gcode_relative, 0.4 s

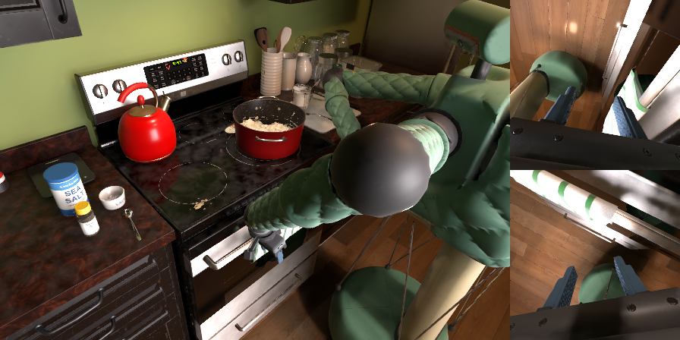R 283 232 814, 26 22 -94, 64 -77 0, 58. L 278 568 813, 0 -29 -96, 100 0 0, 58. Camera -168 1075 1628, 59 -56 -59, -68 -74 2

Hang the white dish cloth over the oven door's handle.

T1 G91 G1 X-0.1 Y-21.7 Z28.1
T2 G91 G1 X0.2 Y22.6 Z28.3
